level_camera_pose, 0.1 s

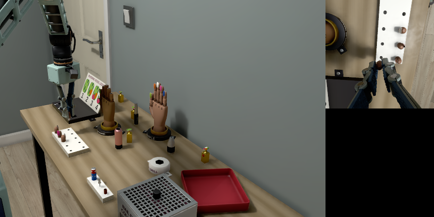R -335 483 1053, 0 100 0, -58 0 -81, 12. Base. Camera 575, 1 40 92, 100 -3 0
R416621513500600500442500419012 B500500500

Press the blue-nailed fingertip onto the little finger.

R421610514499600500436499423000
